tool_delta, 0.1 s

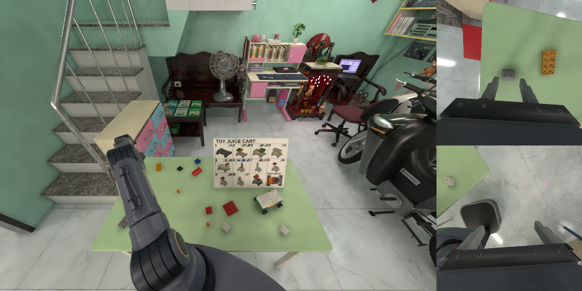R 504 489 -33, 0 100 1, 87 0 -50, 110. L -499 732 583, 1 100 0, 100 -1 9, 46. Base. Camera 1504, 0 68 74, 100 0 0

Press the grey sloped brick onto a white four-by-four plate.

R500500500 L501500501500500500500 B500500500
